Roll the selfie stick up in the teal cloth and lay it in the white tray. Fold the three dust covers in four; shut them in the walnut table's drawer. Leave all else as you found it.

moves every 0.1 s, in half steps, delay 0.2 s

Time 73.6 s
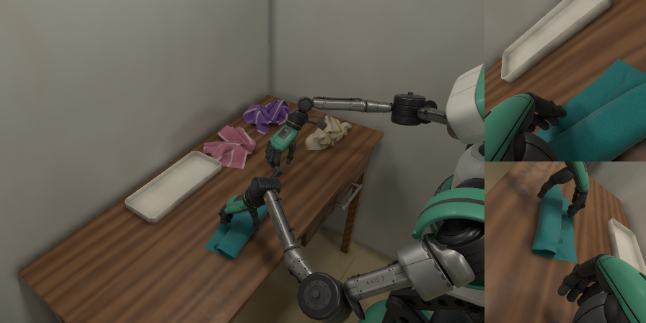C537 R529707515500600500422500437032t515523624i521570625m504571625r488571622l473572609e628659522 L495720457507600496585492448081t515498625i521399626m504405625r487404622l472403606e540678366

L500514500i500503499
L500508500501500503500
Li500503500
L501500498
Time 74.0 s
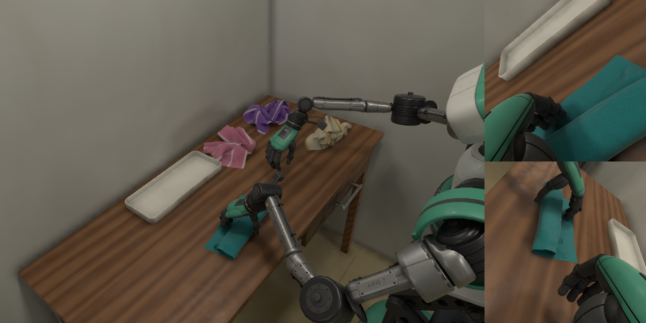C537 R529707515500600500422500437032t515523624i521570625m504571625r488571622l473572609e628659522 L494723457505600497585494448083t515501624i521402625m504405625r487404622l472403606e541680365

hold
L500500500
hold
Lt500499500i500502500m500501500r500501500l500499499
Lt500495500i500506500m500505500r500505500l500502501
Li500506500l500501501
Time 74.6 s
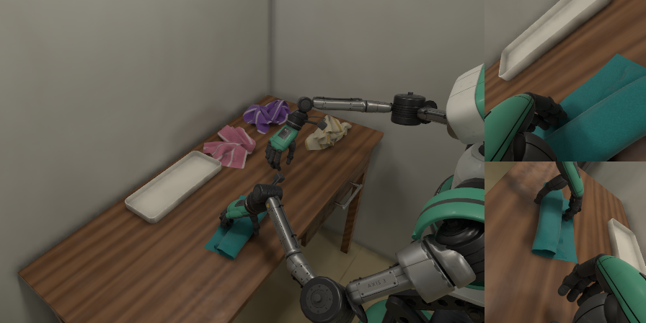C537 R529707515500600500422500437032t515523624i521570625m504571625r488571622l473572609e628659522 L494724457504600497585495448082t515501624i521405625m504405625r487404622l472403606e541680365

L500498500499500497500t500496500i500506500m500505500r500505500l500506503
Lt500496500i500506500m500505500r500505500l500503501
L500500500499500497500t500496500i500506500m500505500r500505500l500505502
L500500500497500496500t500496500i500506500m500505500r500505500l500505501
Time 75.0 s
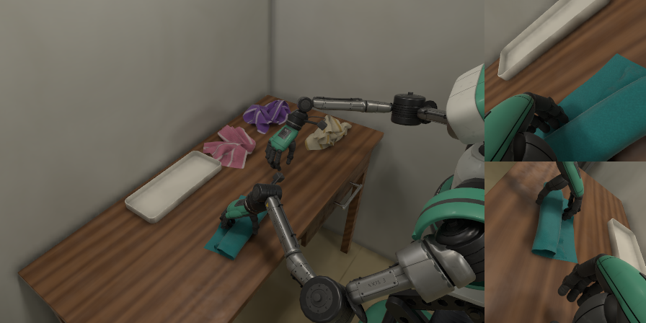C537 R529707515500600500422500437032t515523624i521570625m504571625r488571622l473572609e628659522 L494724457505600497585494448070t515496625i521412625m504410625r488409622l472407608e541680365

L500498500497500496500t500496500i500506500m500505500r500505500l500508501
L500498500497500496500t500496500i500505500m500505500r500505500l500505500
L500500500497500496500t500496500i500505500m500505500r500505500l500504500
L500500500496500495500t500496500i500505500m500505500r500505500l500505500
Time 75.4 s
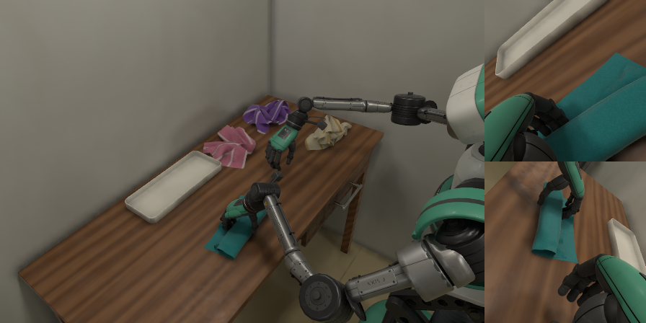C537 R529707515500600500422500437032t515523624i521570625m504571625r488571622l473572609e628659522 L494724457508600496585491448059t515492625i521420625m504417625r488416622l472415609e541679366

L500500500496500495500t500496500i500505500m500505500r500505500
L499500502497500496500t500496500i500505500m500505500r500505500l500504500
L499500502498500495500t500496500i500504500m500505500r500505500l500504500
L500498500498500495500t500495500i500504500m500505500r500505500l500505500
